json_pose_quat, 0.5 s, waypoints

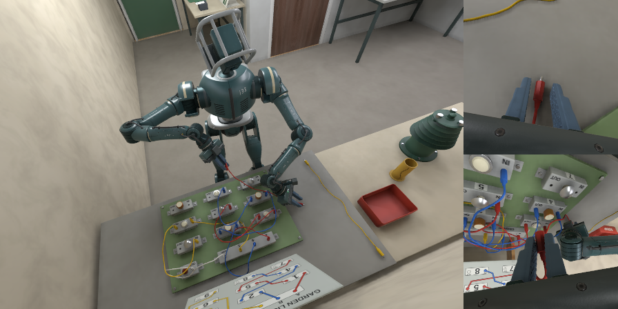R 422 -92 208, 47 46 -76, -71 71 0, 12. L 590 231 29, 34 68 -65, 89 -45 1, 27. Base. Camera 954 -83 1005, -60 3 -80, 17 98 -9
{"right": {"position": [0.422, -0.092, 0.208], "rotation": [0.324, -0.358, 0.866, 0.132], "gripper": 0.012}, "left": {"position": [0.590, 0.231, 0.029], "rotation": [0.215, -0.772, -0.480, -0.357], "gripper": 0.027}, "base": [0.000, 0.000, 0.000]}

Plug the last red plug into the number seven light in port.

{"right": {"position": [0.422, -0.092, 0.209], "gripper": 0.000}, "left": {"position": [0.589, 0.231, 0.011], "rotation": [0.218, -0.774, -0.479, -0.353]}}
